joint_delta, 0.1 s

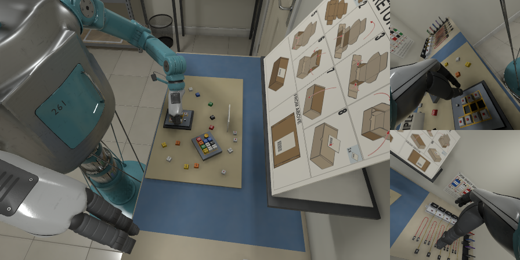R joints 126 54 -80 97 -92 97 -137, 472 -287 530, 0 0 -100, 100 0 0, 96, tips 15 -12 123, 21 106 124, 4 106 125. L joints 11 46 -27 117 64 -66 -32, 354 192 62, 0 0 -100, -38 92 0, 0, tips 14 -36 125, 17 -53 126, 6 -43 72. Torso joints 404. Base. Camera 628 -307 818, -20 52 -83, 95 32 -3

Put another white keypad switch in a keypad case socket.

L577397474452360466668519t501516500i499483500m500500502 B500500500
